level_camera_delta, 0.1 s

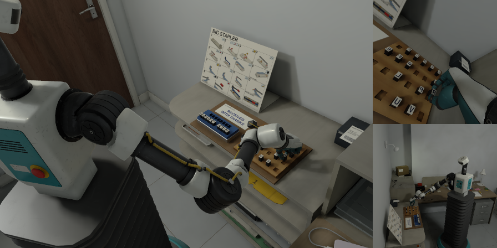R 242 906 760, 0 100 0, 78 0 63, 4, tips 15 34 124, 16 61 125, 7 44 65, -10 41 58, -22 41 53. Base. Camera 965, -10 67 74, 99 15 0

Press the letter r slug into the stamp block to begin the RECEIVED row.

R497497532500500500496t501504499i500497499m500500502r499501502l500500501 B500500500
